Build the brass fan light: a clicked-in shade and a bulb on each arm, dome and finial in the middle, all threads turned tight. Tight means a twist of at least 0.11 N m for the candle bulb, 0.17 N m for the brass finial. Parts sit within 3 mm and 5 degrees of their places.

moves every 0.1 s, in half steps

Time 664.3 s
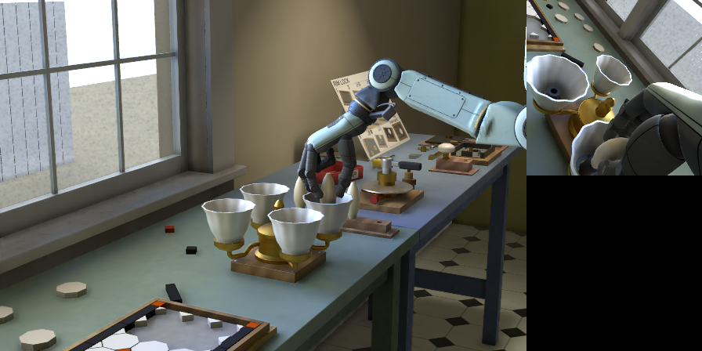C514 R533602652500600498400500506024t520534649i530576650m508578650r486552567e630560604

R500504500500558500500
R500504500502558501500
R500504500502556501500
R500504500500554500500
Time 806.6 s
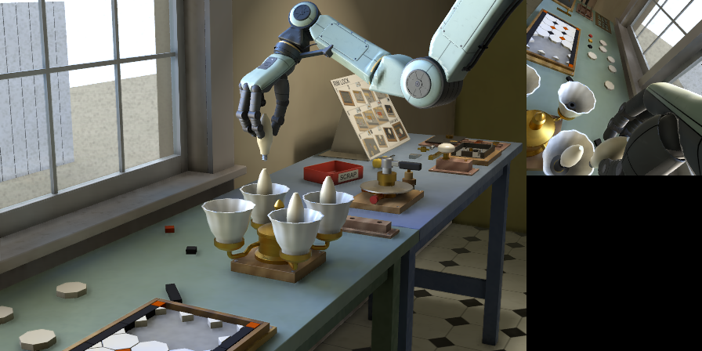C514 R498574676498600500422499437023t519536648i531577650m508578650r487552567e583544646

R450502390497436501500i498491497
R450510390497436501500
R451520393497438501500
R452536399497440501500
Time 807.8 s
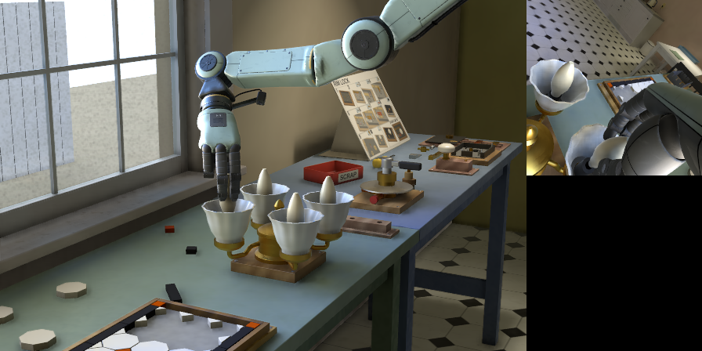C514 R481598637500600498507498400023t520536648i531578650m508578650r487552567e551525638

R502498501
hold
R500502500
R500510500502498501500
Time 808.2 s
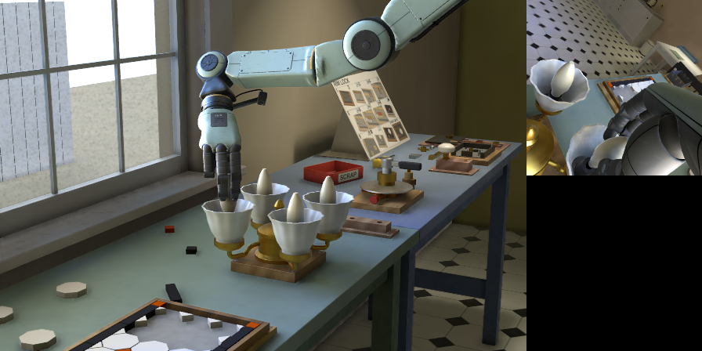C514 R481598637500600498507498400023t520536648i531578650m508578650r487552567e552525638

R501516498504498501500
R501516498503500499500
R501514498
hold
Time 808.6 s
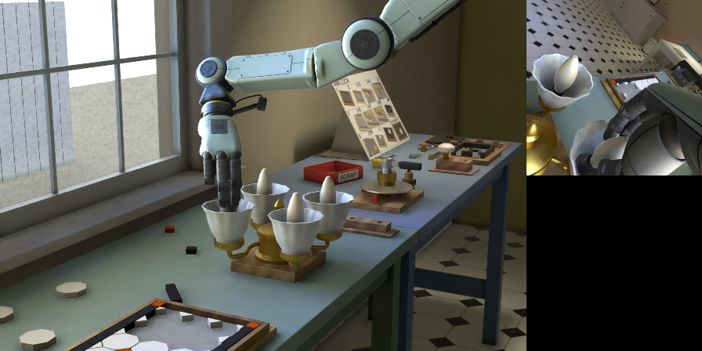C514 R481601637500600499508499400023t520535648i531577650m508578650r487552567e551525638

hold
R500502500500524500500
R502502501500546500500t501519494i498491497m500491496
R502502501500554500500
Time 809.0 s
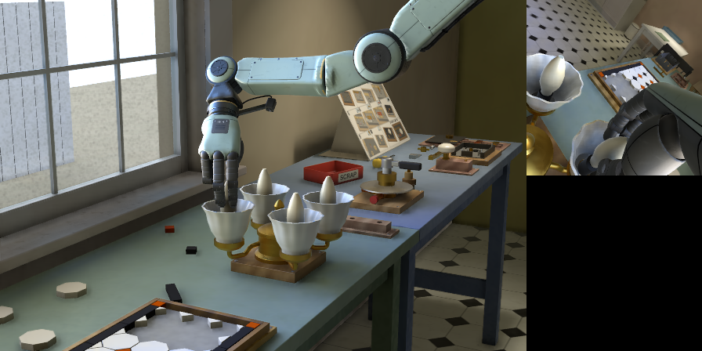C514 R481601637500600499486499401023t520535648i531578650m508578650r487552567e557531637

R502502501500562500500
R501502498500570500500t502521494i498489497m500489496
R501502498500576500500t502522493i498488497m500488496
R501502498502578501500t502523492m500488495
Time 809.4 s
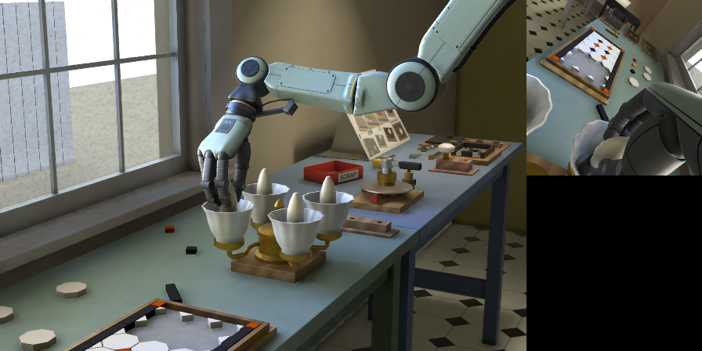C514 R481601637500600499438500422023t520536648i531578650m508579650r487552567e573544632

R501504498502578501500
R501504498499576502500t502522493
R500502500499572502500
R500502500502568501500t502521494i498490497m500489496
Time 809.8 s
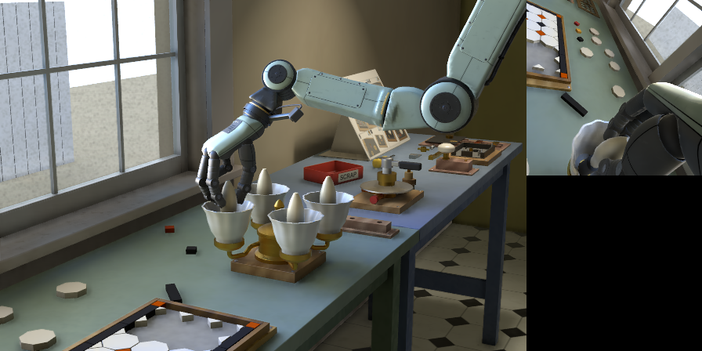C514 R481602637499600499406499467023t520536648i531578650m508578649r487552567e587553623

R501502498502566501500
R500502500500564500500
R500502500500560500500t502520494
R500502500503558499500t502519494
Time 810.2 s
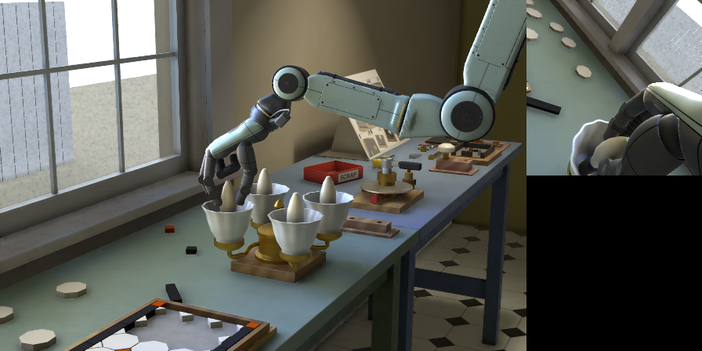C514 R481602637499600499401499513023t520536648i531578650m507579650r487552567e595556617

R500502500503558499500m500490496
R500502500500558500500
R500502500500558500500
R500502500500560500500
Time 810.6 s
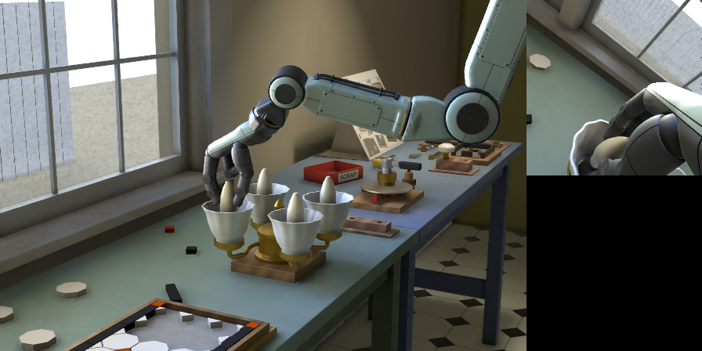C514 R481602637499600500416499555023t520536648i531578650m507578650r487552567e595556614

R500502500500562500500
R500502500501566498500
R500502500501568498500
R500502500500572500500
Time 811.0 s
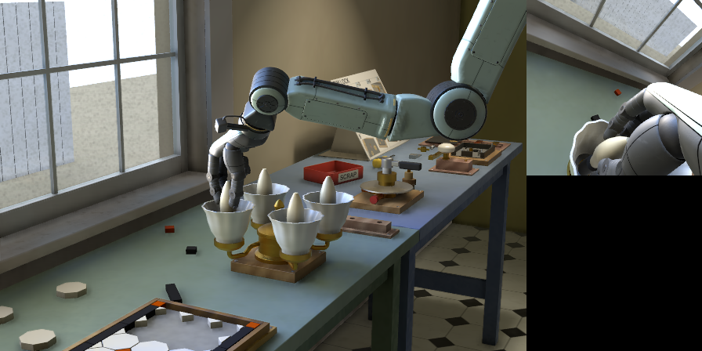C514 R481602636499600501453499588023t520536648i531578650m507578649r487552567e587553610

R499502502498576499500
R499502502498578499500
R497502501499580497500
R499502502499578497500
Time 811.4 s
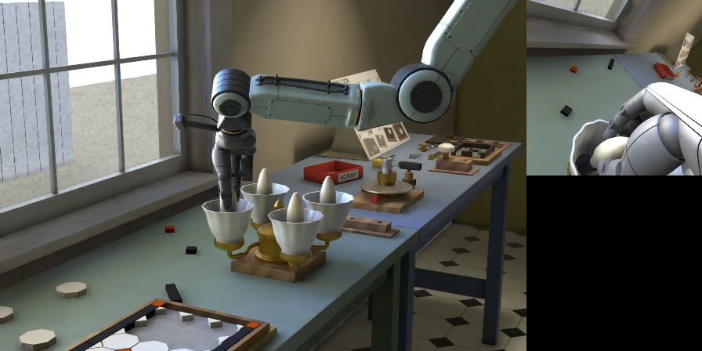C514 R481602636499600501512500599023t520535648i531578650m507578649r487552567e570545608

R499502502500574500500t501521494
R499502502500568500500
R499502502498560499500
R499502502498554499500
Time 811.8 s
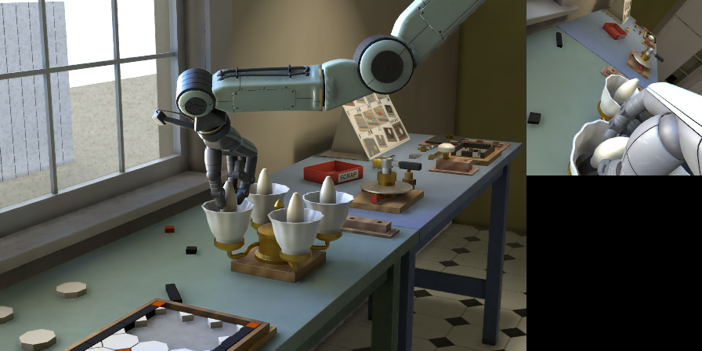C514 R480602637499600501558500582023t520535648i531577650m507578649r487552567e553532609

R500502500498538499500
R500502500500516500500
hold
hold
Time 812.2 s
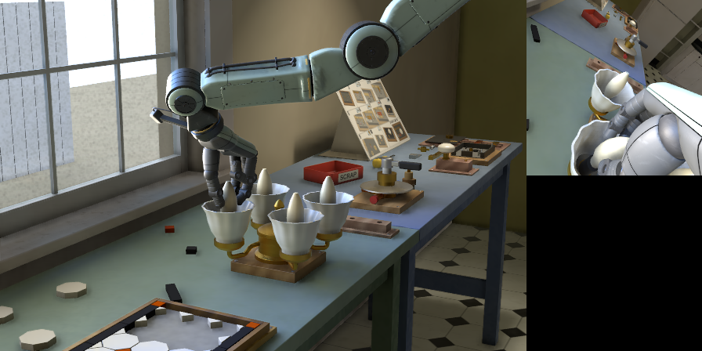C514 R480602637500600501567499574023t520535648i531577650m507578649r487552567e547526610

R502502501498498499500t501515496i499493498m500493497
R502502501497498501500t500504499i500498499m500498499
R502502501497498501500t500499500i500501500m500501500
R502502501500496500500
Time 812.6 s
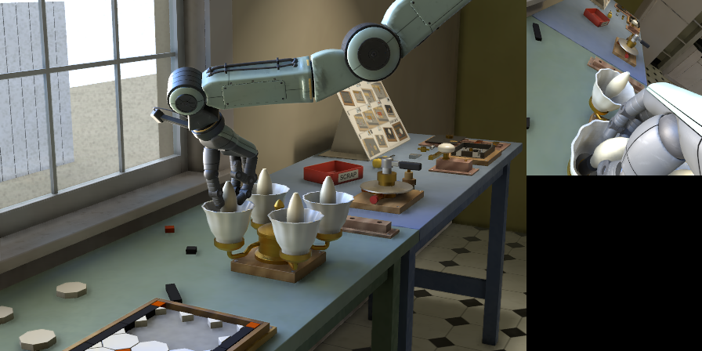C514 R481602637500600500566500575027t520533649i531578650m507579649r487552567e548527610

R502502501500492500500i500501500m500501500
R501502498500484500500t499500500i500501500m500502500
R501500498500466500500t499498500i500504500m500504500
R500498500500448500500t499497499
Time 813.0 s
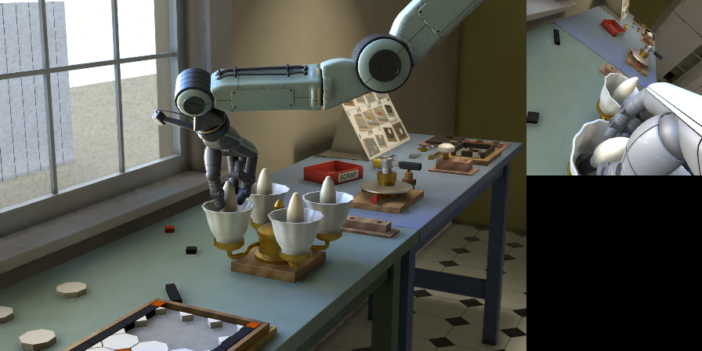C514 R481602637500600500551500586032t519531649i531581650m507582649r487552567e553532609

R503498499500438500500
R501498498502428501500t500498500r500499503
R500500500502422501500r500497507
R500502500502420501500i500501500m501500500r500497508
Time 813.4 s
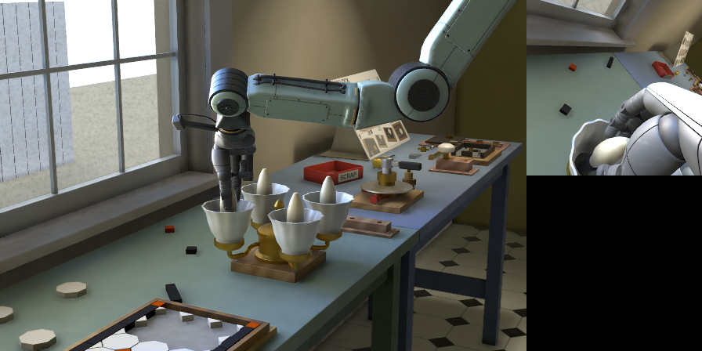C514 R481602637501600500498500600035t519529648i531583650m507583649r487549572e569545608

R502500501501420503500r500499507
R502500501499422502500r500500505
R502500501499426502500r500500504
R500500500501428503500
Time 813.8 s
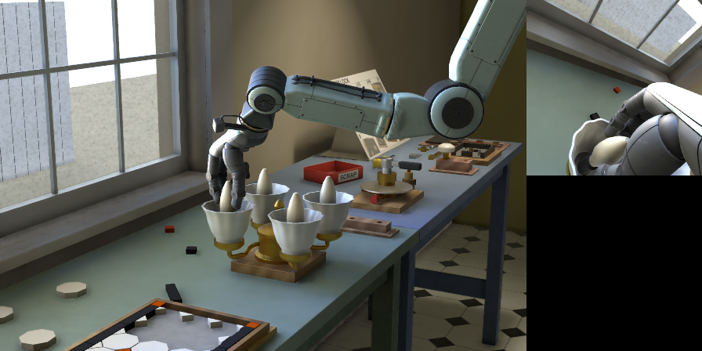C514 R481602637501600500443500582036t519529648i531584650m508583649r487548579e586553611

R499500502501430503500
R499500502499436502500
R499500502499438502500
R500500500499440502500
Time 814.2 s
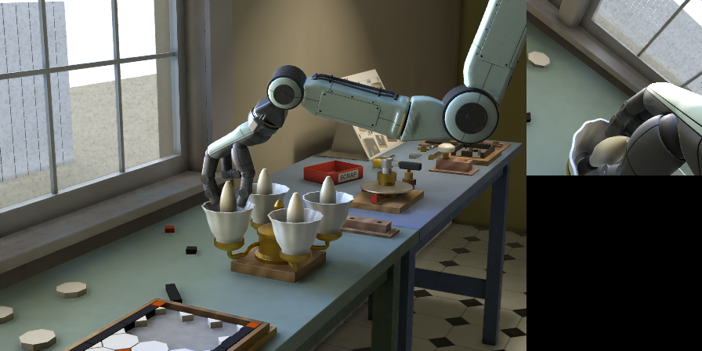C514 R481602637500600501411500545036t519529648i531584650m508583649r487548580e594556614

R500500500497442501500
R499500502498442499500
R499500502500442500500
R499500502499442502500
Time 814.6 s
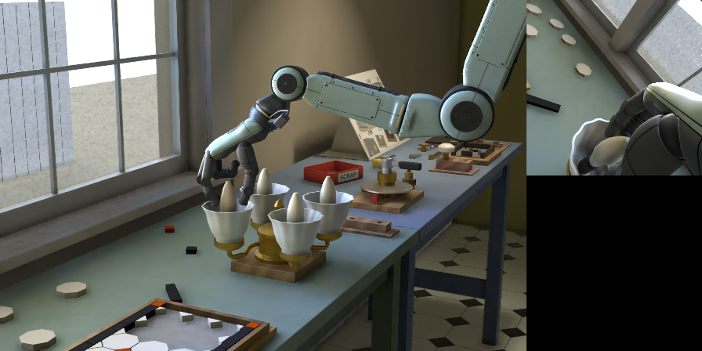C514 R481602637500600501400500502036t519529648i531584650m508583649r487548580e594556617

R499500502497440501500
R499500502498438499500
R500500500500434500500
R500500500500430500500
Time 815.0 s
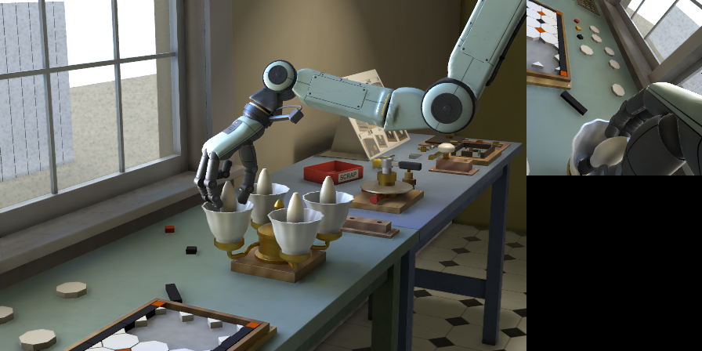C514 R481602637499600501411500455036t519529648i531584650m508583649r487548580e588553623

R499500502498428499500
R499500502499424497500
R499500502499422497500
R497498501498424499500
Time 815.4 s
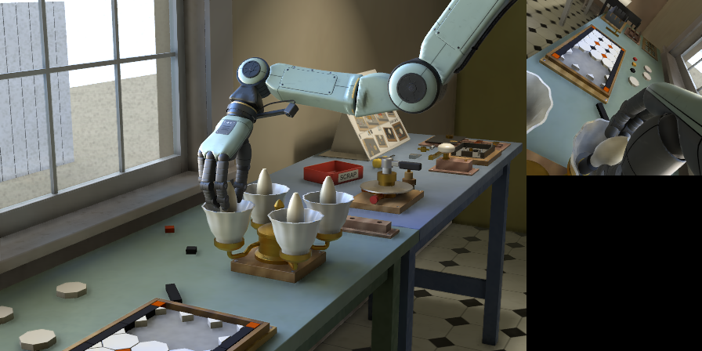C514 R481602637499600500450500414036t519529648i531584650m508583649r487548580e573544631

R498498499498426499500
R500498500501434498500
R500498500501442498500
R500500500501446498500
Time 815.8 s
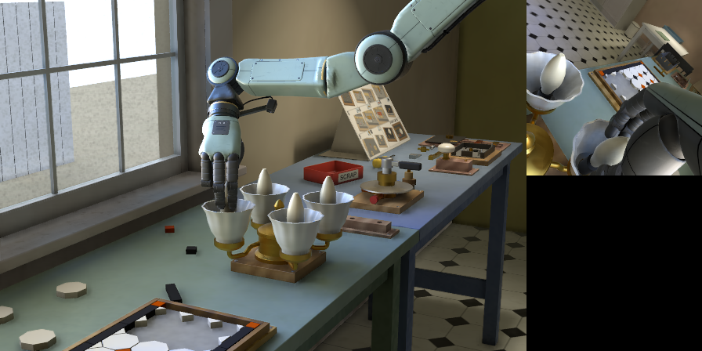C514 R481602637499600500496500400036t519529648i531584650m508583649r487548580e558531636

R500498500501464498500
R500498500500486500500
hold
hold
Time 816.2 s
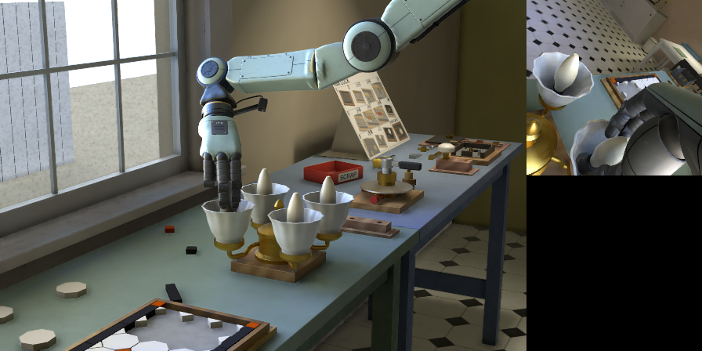C514 R481602637499600500507500400036t519529648i531584650m508583649r487548580e552525637

hold
hold
R498502499501502498500t500504500i500497500m500497500
Ri500496500m500496500
